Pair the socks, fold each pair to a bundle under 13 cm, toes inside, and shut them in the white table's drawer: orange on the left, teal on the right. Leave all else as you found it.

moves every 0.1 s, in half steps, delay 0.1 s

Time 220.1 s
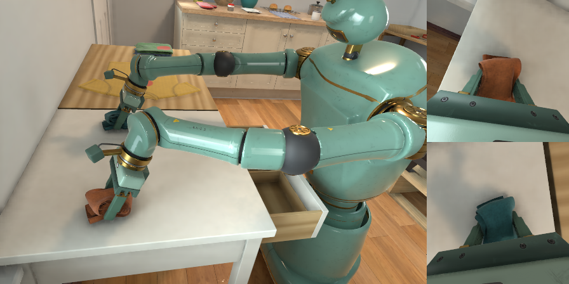C533 R431625456458590487470500595055e516576501 L453625363460590484462500593049e547570359

R502498500500500500490 L500498500500500500490
R502498500500500500490 L502498500500500500490
R502498500500500500490 L502500500500500500490
R500498500500500500490 L502498500500500500490
R500500500500500500490 L502498500500500500490
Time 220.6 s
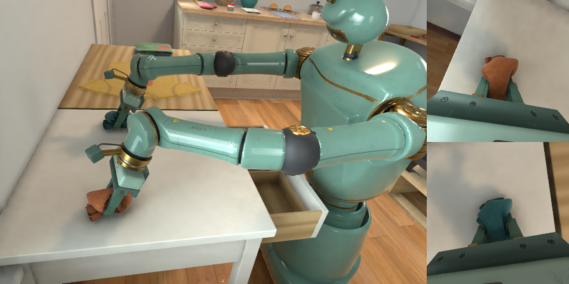C533 R431625456458590487470500595033e516576501 L453625363460590484462500592030e547570359

R502500500500500500490 L502500500500500500490
R502500500500500500490 L500500500500500500490
R502500500500500500491 L500500500500500500492
hold
hold
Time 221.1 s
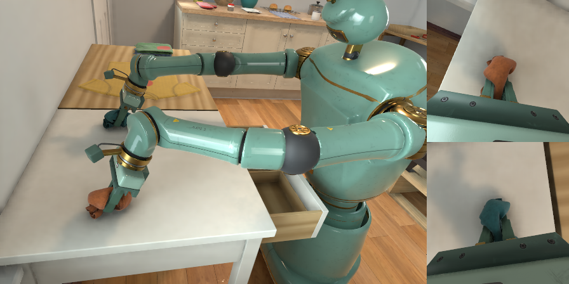C533 R432625456459590487470500595015e516576501 L453625363460590484462500592014e546570359

hold
R504478501 L504478501500500500494
R508456502 L510456502
R523446505 L525446506e516464467
R541448507 L541450509e525462452
